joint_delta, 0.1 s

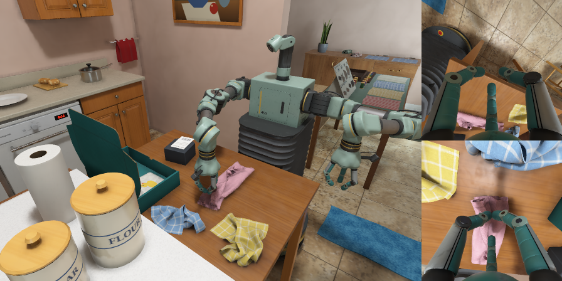R joints 98 -5 -109 35 -101 101 -62, 646 4 75, 3 2 -100, -35 -94 -3, 35, tips 0 -8 147, 8 5 147, -52 30 147. L joints 107 77 -94 120 -123 123 61, 372 400 120, 0 0 -100, 51 86 0, 30, tips 0 23 146, 20 -12 146, -20 -12 147. Torso joints 254. Base. Camera 1215 463 710, -69 -53 -50, -61 80 -1

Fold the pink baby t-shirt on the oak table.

R496492496488498502500499t500500500i499499499m498501500 L500500500500500500500499t500500500i499500501m500501500 B500500500
